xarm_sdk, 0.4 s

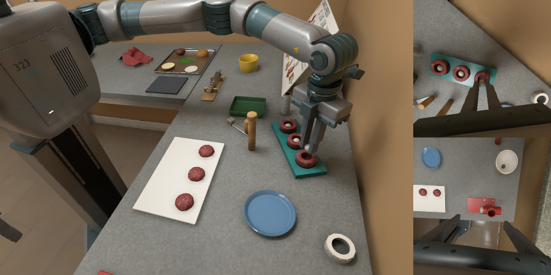R 463 -408 1182, 0 0 -100, 0 -100 0, 128. L 787 155 943, 0 0 -100, 79 -61 0, 20. Base. Camera 760 -346 1420, -37 64 -67, 91 40 -12
right.set_servo_cartesian([462.5, -408.4, 1181.6, -179.9, 0.1, 0.0])
right.set_gripper_position(850)
left.set_servo_cartesian([786.9, 155.3, 943.0, -180.0, -0.1, 52.2])
left.set_gripper_position(130)
base.move(0.0, 0.0, 0.0)

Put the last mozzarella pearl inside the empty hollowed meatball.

right.set_servo_cartesian([462.6, -408.1, 1181.7, -180.0, 0.1, 0.0])
left.set_servo_cartesian([786.6, 154.2, 936.1, -180.0, -0.1, 52.2])
left.set_gripper_position(110)
base.move(0.0, -0.1, 0.0)
